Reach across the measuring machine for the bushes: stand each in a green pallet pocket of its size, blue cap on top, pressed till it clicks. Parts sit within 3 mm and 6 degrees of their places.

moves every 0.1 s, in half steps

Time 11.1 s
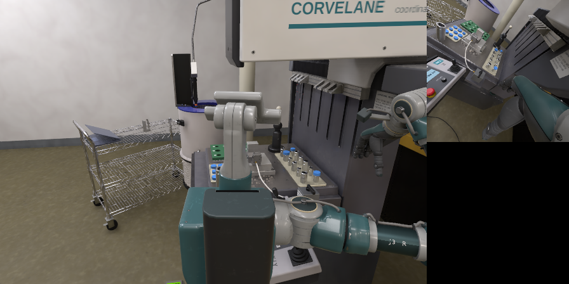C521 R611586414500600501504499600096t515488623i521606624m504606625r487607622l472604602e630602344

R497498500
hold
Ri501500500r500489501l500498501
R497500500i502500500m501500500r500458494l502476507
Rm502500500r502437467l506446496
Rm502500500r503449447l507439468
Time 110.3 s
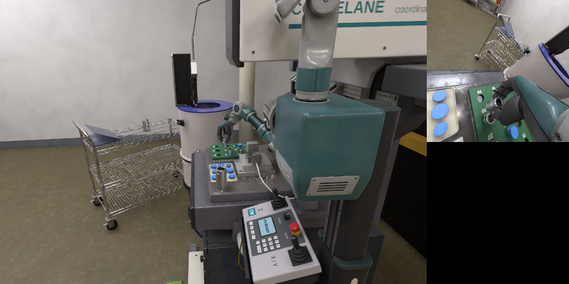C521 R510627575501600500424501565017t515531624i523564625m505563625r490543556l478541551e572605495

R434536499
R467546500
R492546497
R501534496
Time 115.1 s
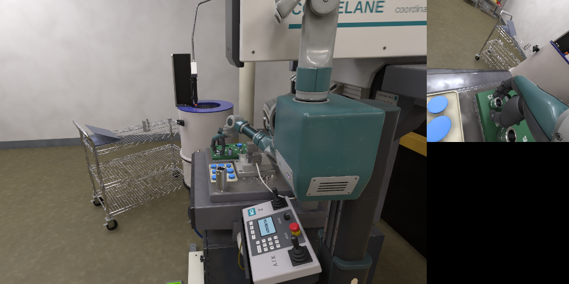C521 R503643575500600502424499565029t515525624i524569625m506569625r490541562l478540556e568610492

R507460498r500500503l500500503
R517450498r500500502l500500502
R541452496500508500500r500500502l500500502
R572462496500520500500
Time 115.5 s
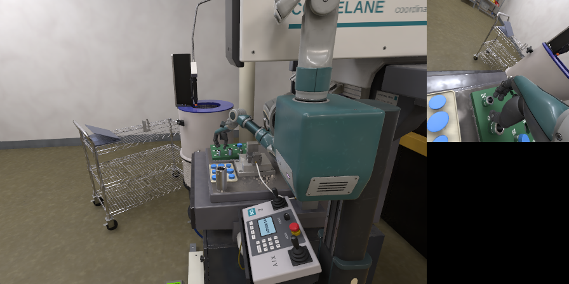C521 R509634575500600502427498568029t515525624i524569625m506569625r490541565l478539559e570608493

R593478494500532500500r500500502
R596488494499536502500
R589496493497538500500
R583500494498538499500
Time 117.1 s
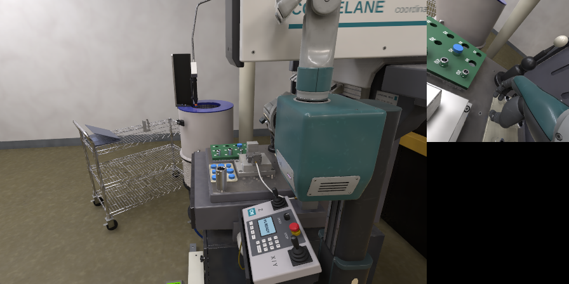C521 R583632563500600500506500600029t515525624i524569625m506569625r490541566l478539559e594618466

R588500429
R585500424
R583500423
R580500423
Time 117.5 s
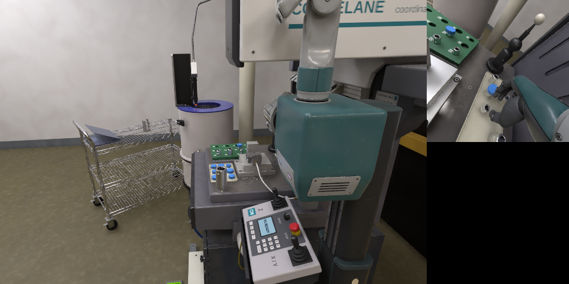C521 R601632548500600501506499600029t515525624i524569625m506569625r490541566l478539559e602618450

R576500430
R565504439
R550506453e507500462
R530510468e493508479
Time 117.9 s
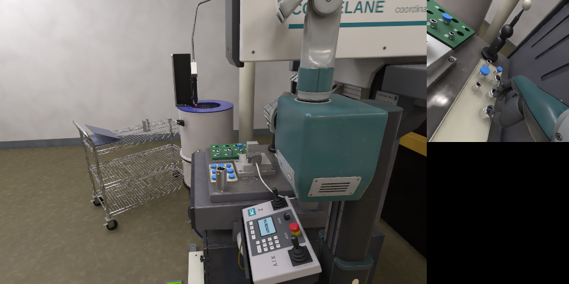C521 R613633536500600501506499600029t515525624i524569625m506569625r490541566l478539559e606618438

R515510481e484512495
R505508491e483512505
Re487510510
R498500499
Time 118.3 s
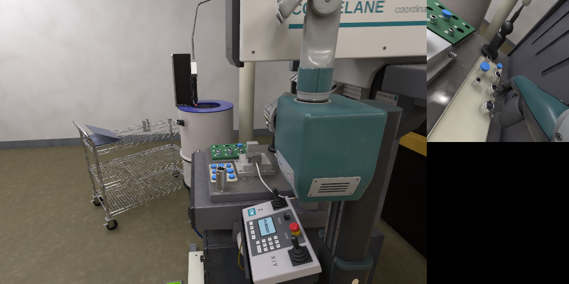C521 R614635535500600500506500600029t515525624i524569625m506569625r490541566l478539559e603620437

hold
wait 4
R496498499
hold
hold
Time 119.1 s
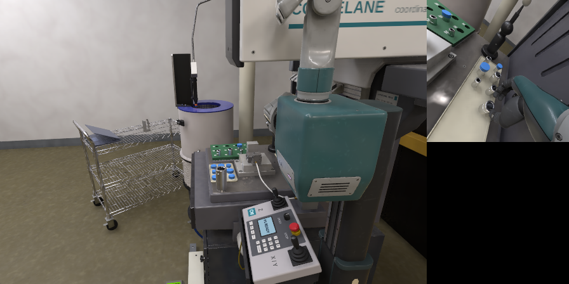C521 R614635535500600500506500600029t515525624i524569625m506569625r490541566l478539559e602620437

R497500498
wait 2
Re511490499
Re531474489
Re548462481
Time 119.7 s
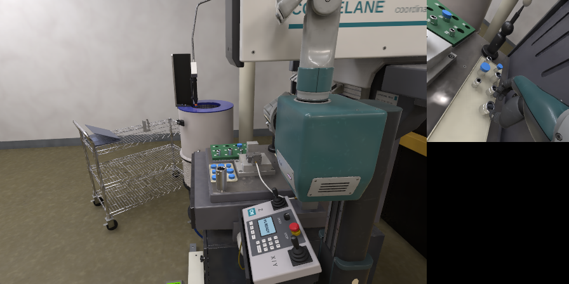C521 R614635535500600500506500600029t515525624i524569625m506569625r490541566l478539559e605618436

Re553454481
R497498498e548456484
Re530470491
hold
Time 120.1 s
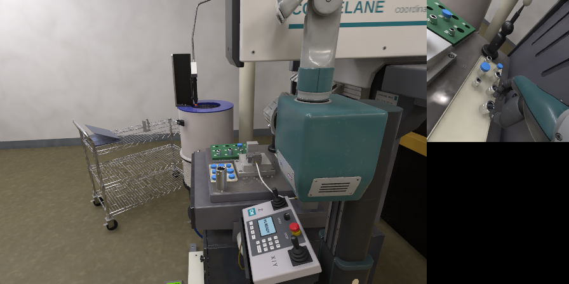C521 R614635535500600500506500600029t515525624i524569625m506569625r490541566l478539559e614610432

hold
hold
hold
R501514496t500497500i500503500m500502500e485516503
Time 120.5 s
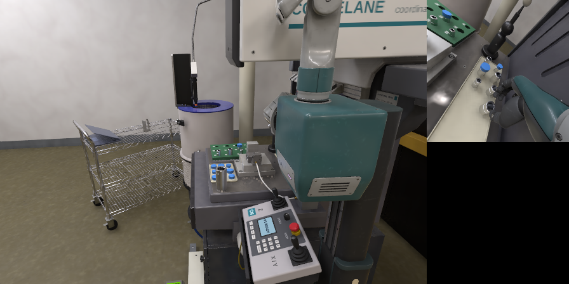C521 R614635535500600500506500600029t515525624i524569625m506569625r490541566l478539559e614610432

R501528496t500496500i500504500m500504500e468532505
R498542496m500503500e455542505
R497542498e454540507
R497536498e461532508
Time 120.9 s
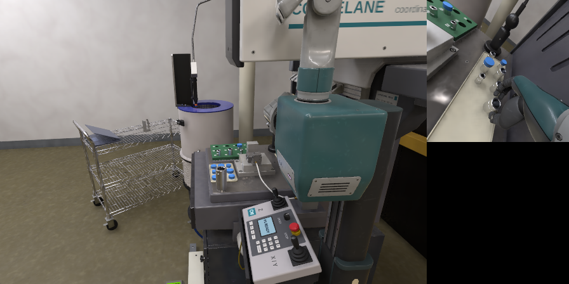C521 R614643535500600500506500600036t514521624i524573625m506573625r490541566l478539559e606618432

R498522499e471522508
Re479514511
R500502497e483512512
R498500499e490508510
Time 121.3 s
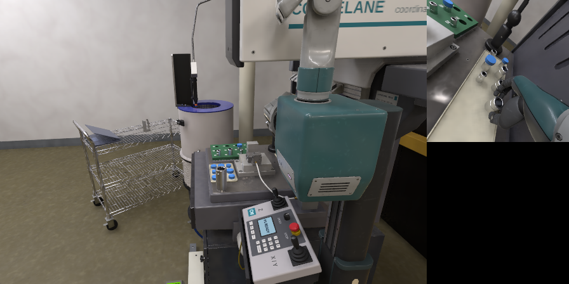C521 R614646535500600500506500600037t514521624i524573625m506573625r490541566l478539559e601621433

hold
hold
hold
R500500497t501505500i500496500m500495500e493504505
R500502497e487508507
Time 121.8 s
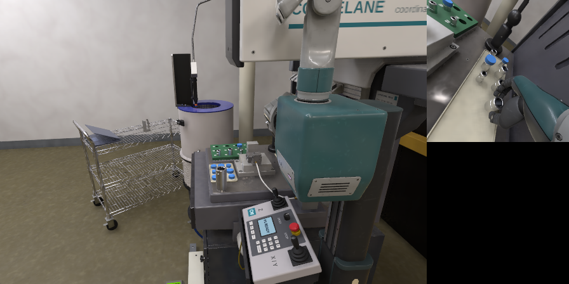C521 R614646535500600500506500600032t515523624i524571625m506570626r490541566l478539559e600622434

Rt500505500i500496500m500495500e489506507
R497500498t500504500i500496500m500496500
Rt500503500i500496500
Rt500505499i500498500m500497499r500500499
Rt501511497i499496498m500494497r500500497l501500497
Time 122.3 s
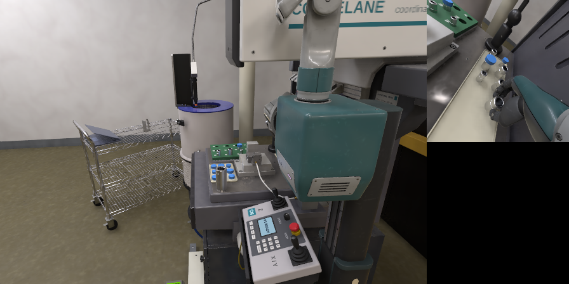C521 R614646535500600500506500600025t515527624i524567625m506567626r490541566l478539559e599623434

Rt501513496i499495498m500493497
R497484498r500500497e493504512
R498464499t501514496i499492498m500491497r500500497l501500498e498500519
R497436500t501516496l501500498e513490525
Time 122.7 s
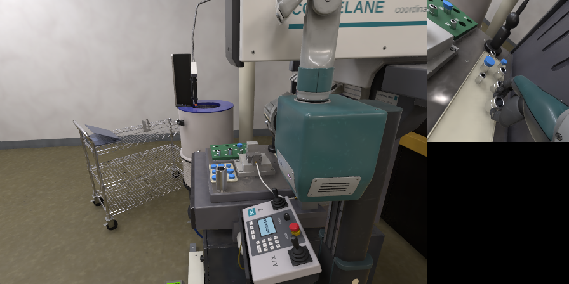C521 R614642535500600500506500600023t515528624i524567625m507566625r490541562l479539556e598623435

R496418502i499491498m499490497r500500497l500500498e527480531
R482418514500496500500t501518495i499491498r500500497l500500498
R464434530500490500500t502519494m499490496l500500498
R441458553498480499500t501518494r500501497l500501498
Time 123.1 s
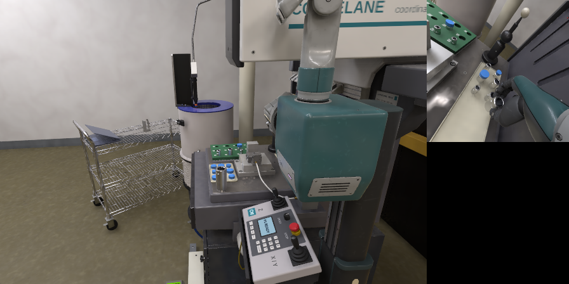C521 R610628539500600500501500600022t515528624i524566625m506565625r490540559l479540553e603620443

R423476569500470500500t501517495i499492498m500491497l500501498
R417488577500464500500t501516496i499493498m500492497
R415494576500462500500t501515496r499501499l500501499e498474577
R415496576500466500500t501514496m500492497e494472579
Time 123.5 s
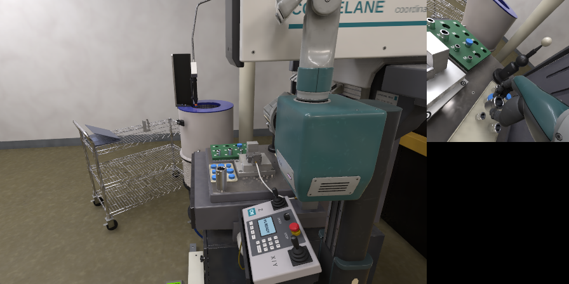C521 R593626555500600499477501597023t515528624i524566625m506565625r490542557l478541551e603615458

R414498577502472501500t501513496i499494498m500493497l500501499
R414498577502484501500t500512497i499494499r500501499
R414496577i499495499
R414496577t501513497i499494499
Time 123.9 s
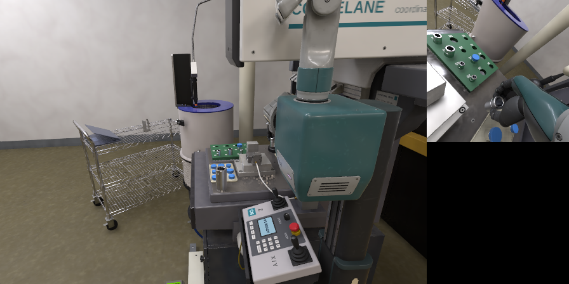C521 R577626572500600499467501594023t515528624i524566625m506565625r490543556l478542551e598611473

R416496579
R416498579
R416500579t500512497i499495499m500494498
R420508572t500511497
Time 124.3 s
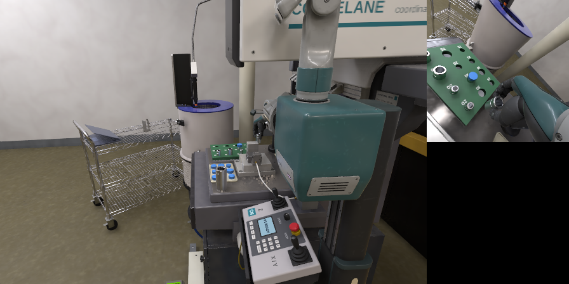C521 R560626588500600499467501594023t515528624i523566625m506565625r490543556l478542551e588605488

R429516564t500510497m500495498
R454534540
R476544517t500509498i500496499
R494546501t500510497
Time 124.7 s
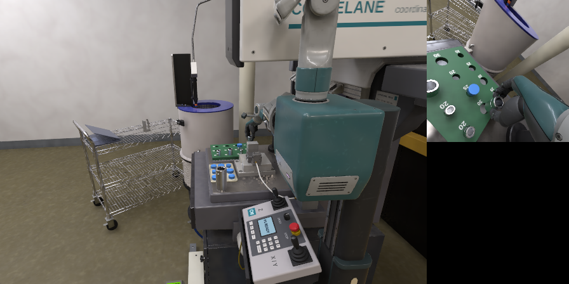C521 R551634596500600499467501594023t515527624i524566625m506566625r490543556l478542551e580602495

R500534497t501512497i499495498m500494498
R500520497
R498508499t501514497i499493499m500492498
Rt501516496i499492498m500491497
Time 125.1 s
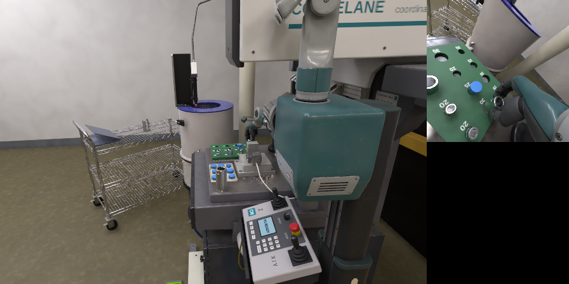C521 R551638596500600500467500594023t515528624i524566625m506566626r490543556l478542551e579604494

hold
Rt501514496i499493498m500492497
Rt501512497i499494499m500493498
Rt500510498i499495499m500494498
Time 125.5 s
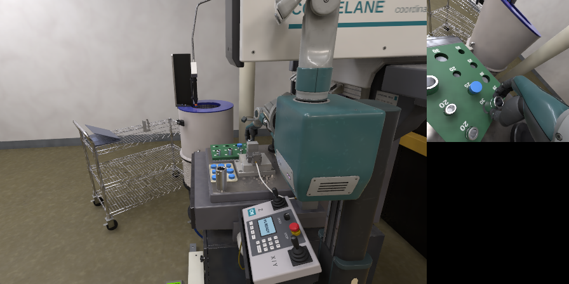C521 R551638596500600500467500594023t515528624i524566626m506566626r490543556l478542551e579604494

Rt500509498i499495499
Rt500508498i499496499m500495498
Rt500507498i500497499m500496498l500500501
Rt500506499r500500501
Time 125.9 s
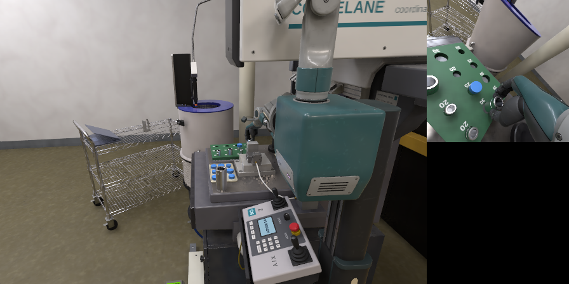C521 R551638596500600500467500594024t515527624i524566625m506566626r490543556l478542551e579604494

R501498496t500506499i500498499m500497499r500500502l501499502
Rt501508498i499497499m500496499
Rt501509498l501500500
R498496496t501510497i499496499m500495498r500500499
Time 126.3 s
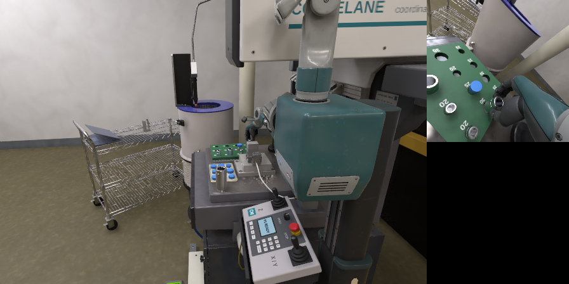C521 R552638596500600500467500594024t515527624i523566625m506566626r490542558l479541552e579604494

Ri499495499m500494498l500501499
Rt501510498r500501498
R500500497t501512497i499494498m500493497
R500504497t501514496i499493498m500492497
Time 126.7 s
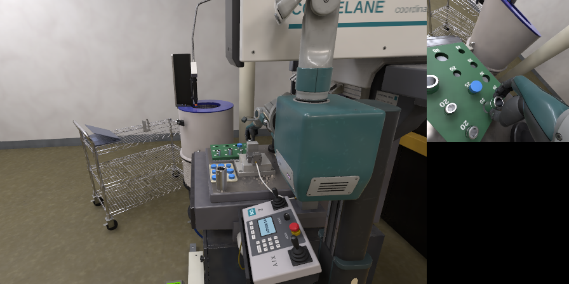C521 R552638596500600500467500594023t515527624i523566625m506565625r490543556l478542551e579604494

R498508496t501513497
R498510496m500493498
R500510497
R500514497
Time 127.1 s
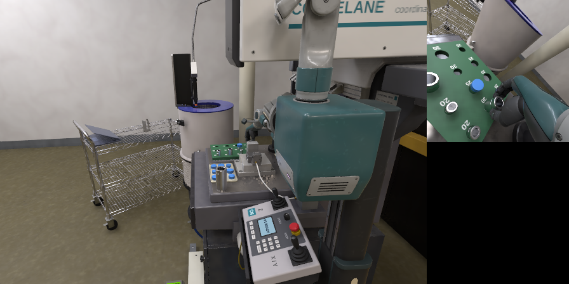C521 R552640596500600500467500594023t515527624i523566625m506565626r490543556l478542551e579605494

R500516497t501512497i500495499m500494498
R500518497t501511497
R498514499t500510498
Ri499496499m500495498
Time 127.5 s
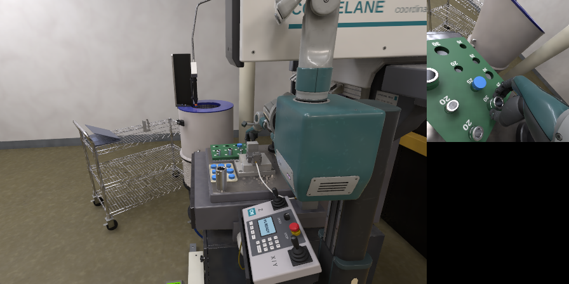C521 R552644596500600500467500594023t515527624i524566625m506565626r490543556l478542551e578605493

R498500496t500509498
Rt500509498
Rt501508498i499497499
Rt501506499i500498500m500497499r500499500
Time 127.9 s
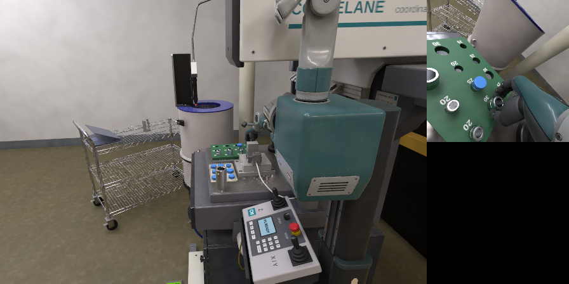C521 R552644596500600500467500594024t515527624i524566625m506566626r490543556l478542551e578606493

Rt500502500i500499500m500499500r500499500
Rt500499500i500501500m500501500r500501500
Rt500499500m500501500r500501500
Rt500498500i500502500m500502500
Rt500497500i500502500m500502500
Rt500495500i500505500m500506500r500499501l500499501
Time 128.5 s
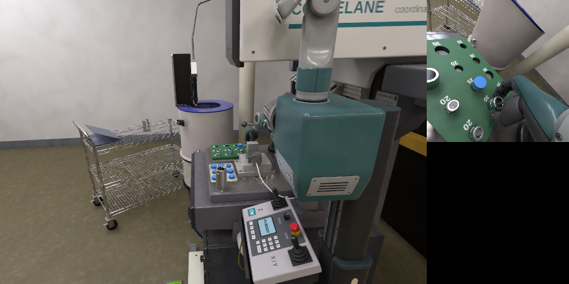C521 R552644596500600500467500594029t515525625i524569625m506568626r490543556l478542551e578606493

Ri500504500m500505499r500500503l500500503
Rt500498500i500502500m500503499r500499504l500498505
Rr499500504l500499503
R498496499r500498506l501497504
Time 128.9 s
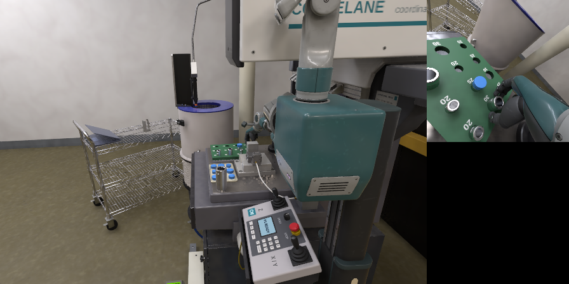C521 R552644596500600500467500594036t515521625i524572625m506573625r490542561l478540556e578606493

R498484499r500498504l501499503
R500468497r500498503l501499503
R505452491r500500502
R513446480r500500501l500500501
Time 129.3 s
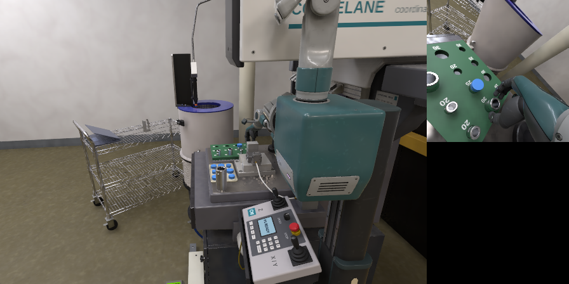C521 R552640596500600500467500594036t515521625i524572625m506573625r490540565l479539559e579604494

R535454456500502500500r500500501
R555470436500504500500
R572484421500506500500
R579494419500508500500
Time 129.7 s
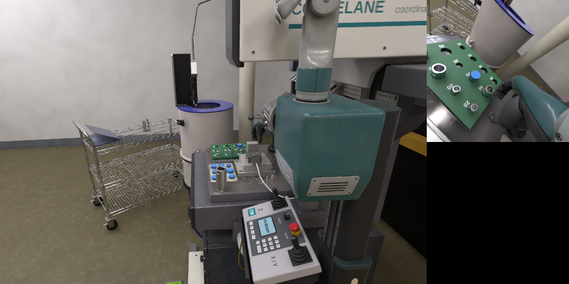C521 R562632585500600501470499595036t515521625i524572625m506573625r490540566l479539559e588608485

R585500424498510499500
R589500432498510499500
R592500440499508502500
R595500450499508502500
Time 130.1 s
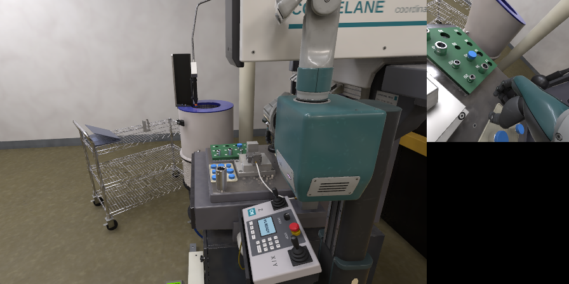C521 R580632571500600500476500597036t515521625i524572625m506573625r490540566l479539559e597613471

R586502461500506500500
R572504470498506499500
R549508480
R530510488
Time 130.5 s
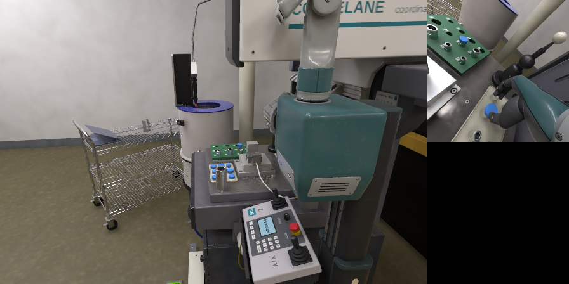C521 R595633564500600500480500598036t515521625i524572625m506573625r490540566l479539559e603612464

R513508493
R504506495
hold
hold
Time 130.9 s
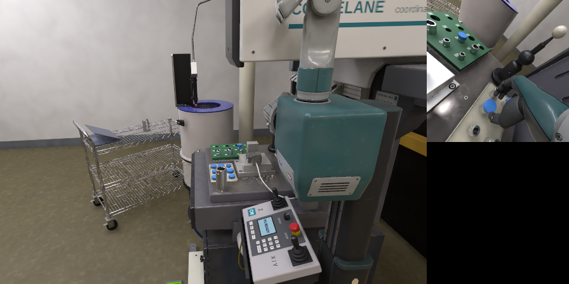C521 R597635564500600500480500598036t515521625i524572625m506573625r490540566l479539559e603612463

hold
R498510499t500498500i500503500m500502500
R498520499t500497500i500504500m500503500
R500530497
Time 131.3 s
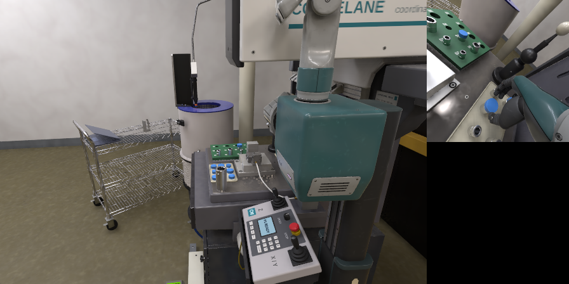C521 R597637564500600499480501598041t514519625i524575625m506575625r490540566l479539559e603613463

R500530497
R500526497
R497516498
R496506499
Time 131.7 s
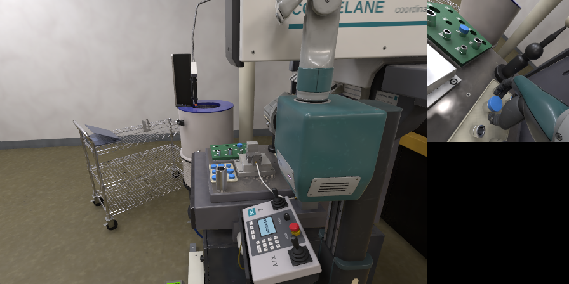C521 R597642564500600499480501598042t514518625i524576625m506576625r490540566l479539559e602614461

hold
R498498499
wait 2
R498500499t501507500i500495500m500495500
hold
R498500499i500495500m500495500
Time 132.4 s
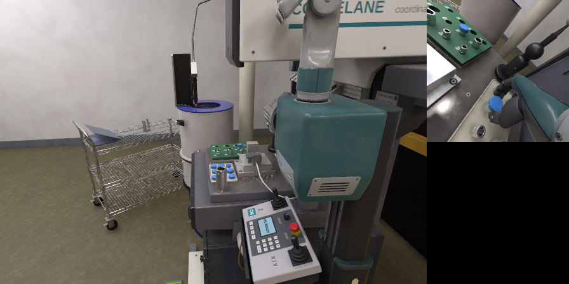C521 R597643564500600499480501598034t515523625i524572625m506572625r490540566l479539559e602615462

Rt500501500i500499500m499500500
Rt500508498i499497499m500498499r500500499
Rt501517495i499492498m500494498r500500497l501501498
Rt502524492i499489497m500490496
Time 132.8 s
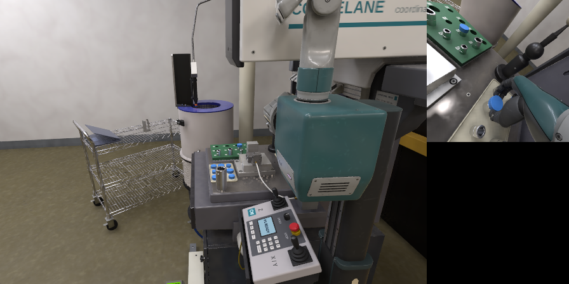C521 R597643564500600499480501598029t515526624i524571625m506570625r490540565l479539559e602615462

R497496498t502522493i499488497r500500497l501500497
R497484498i498487497m500489497r500500497l500500498
R498464496l500500498
R497434498t502520494r500500497l500500498e508484519
